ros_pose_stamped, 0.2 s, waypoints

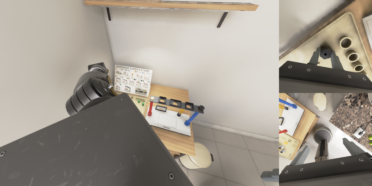R 351 -160 536, 0 0 -100, 0 -100 0, 110. L 168 779 21, 0 0 -100, 100 -6 0, 35. Base. Head 58 49. Camera 92 67 833, 35 56 -75, 85 -53 0
right_pose: {position: {x: 0.3513, y: -0.1602, z: 0.5359}, orientation: {x: -1.000, y: 0.000, z: 0.000, w: 0.000}}
right_gripper: {position: 0.1100}
left_pose: {position: {x: 0.1677, y: 0.7788, z: 0.0207}, orientation: {x: 0.728, y: 0.685, z: 0.000, w: 0.000}}
left_gripper: {position: 0.0346}
base: {forward: 0.0000, left: 0.0000, turn_left: 0.000}
head: {pan: 1.008, tilt: 0.848}

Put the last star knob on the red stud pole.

right_pose: {position: {x: 0.3513, y: -0.1603, z: 0.5360}, orientation: {x: -1.000, y: 0.000, z: 0.000, w: 0.001}}
left_pose: {position: {x: 0.1675, y: 0.7794, z: 0.0332}, orientation: {x: 0.728, y: 0.685, z: 0.000, w: 0.000}}
left_gripper: {position: 0.0000}
base: {forward: -0.0001, left: 0.0001, turn_left: 0.000}
head: {pan: 1.006, tilt: 0.849}
